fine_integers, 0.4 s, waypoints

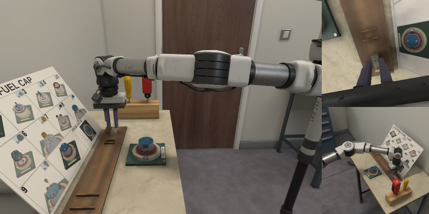R 911 -90 51, -1 1 -100, 100 8 -1, 18. Camera 681 565 385, 6 -93 -37, -100 -6 -1
91071,-8961,5095,-21206,-23016,-31,1805

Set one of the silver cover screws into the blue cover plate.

91094,-9176,3425,-21248,-22966,-23,1805
